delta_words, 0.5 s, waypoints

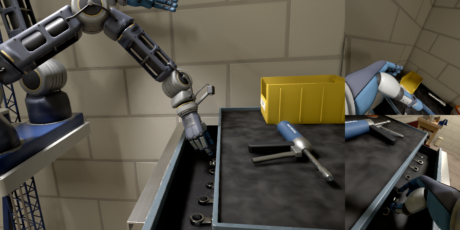R 91 317 747, 50 86 14, -17 25 -95, 23, tips 12 15 105, 13 64 106, 6 37 63, -8 34 56. L -18 -110 874, 72 34 -60, -63 -2 -77, 81, tips 13 10 103, 18 -89 104, 3 -89 105, -11 -90 102. Camera 1235, -2 27 96, 100 7 0

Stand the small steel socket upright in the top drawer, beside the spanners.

R right 9 down 39 near 3 tipaway 0 open 1t500500500i500500500m500500500r500500499 L right 0 tipaway 0
